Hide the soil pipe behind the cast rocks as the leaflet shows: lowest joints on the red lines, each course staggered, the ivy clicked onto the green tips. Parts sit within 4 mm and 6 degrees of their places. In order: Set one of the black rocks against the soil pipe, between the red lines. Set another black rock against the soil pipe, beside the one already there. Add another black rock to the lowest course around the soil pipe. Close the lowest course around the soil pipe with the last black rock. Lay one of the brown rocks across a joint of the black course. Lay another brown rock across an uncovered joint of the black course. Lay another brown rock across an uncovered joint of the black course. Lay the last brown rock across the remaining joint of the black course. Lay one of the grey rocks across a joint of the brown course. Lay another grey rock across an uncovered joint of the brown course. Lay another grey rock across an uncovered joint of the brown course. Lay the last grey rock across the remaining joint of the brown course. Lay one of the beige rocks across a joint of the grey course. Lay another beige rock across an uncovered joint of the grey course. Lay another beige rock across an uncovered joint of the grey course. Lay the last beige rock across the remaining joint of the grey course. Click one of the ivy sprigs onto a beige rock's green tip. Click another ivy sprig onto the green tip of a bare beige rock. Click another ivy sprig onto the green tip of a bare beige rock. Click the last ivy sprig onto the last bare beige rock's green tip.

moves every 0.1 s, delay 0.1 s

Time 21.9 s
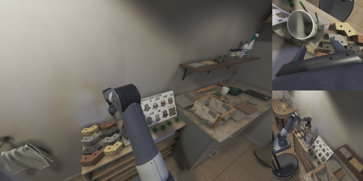C533 R465650379528596491469500405085e491555323

R450500464500451510500
R446500462498450510500
R446504461496450510500
R447510460495451510500
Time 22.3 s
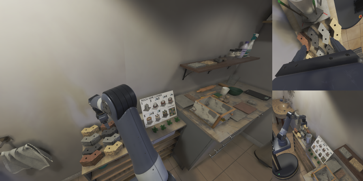C533 R442650364514599506542499409085e487549311

R450520461494458508500
R453529464494466505500
R458538468496478503500
R462544469498487502500
